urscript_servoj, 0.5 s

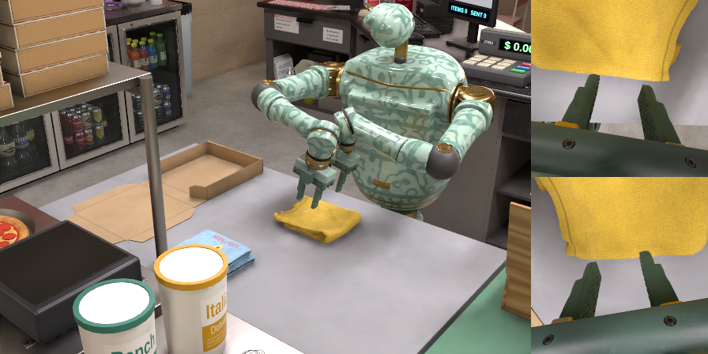R joints 104 13 -98 86 132 -119 -62, 496 -64 957, -2 -23 -97, 8 97 -23, 42. L joints 89 10 -82 111 113 -104 128, 365 -62 954, -1 -22 -97, -7 -97 22, 42. Torso joints 290. Base. Camera 1885 805 1810, -73 -53 -43, -58 81 -1
servoj([1.8163, 0.2186, -1.7142, 1.5054, 2.3073, -2.0689, -1.0825]) # right
rq_move(157) # right
servoj([1.5497, 0.1825, -1.4391, 1.9420, 1.9803, -1.8173, 2.2394]) # left
rq_move(157) # left
set_torso([0.290])
set_base([0.000, 0.000, 0.0000])

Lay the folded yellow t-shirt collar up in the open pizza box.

servoj([1.8181, 0.1377, -1.7205, 1.4271, 2.3184, -2.0797, -1.0752]) # right
servoj([1.5381, 0.2653, -1.4248, 2.0024, 1.9874, -1.8048, 2.2108]) # left
set_base([0.000, 0.000, 0.0003])
